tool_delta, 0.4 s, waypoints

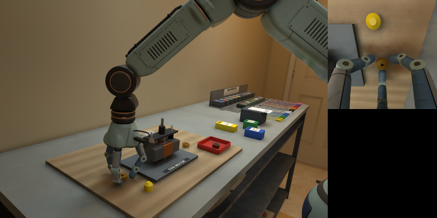R -89 325 576, 1 100 0, -93 1 -38, 36, tips 0 -26 146, 23 13 146, -23 13 146. Base. Camera 353, 2 24 97, 100 -7 0

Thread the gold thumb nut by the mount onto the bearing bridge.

R500500500500500500491t500504500i496498500m504498500 B500500500
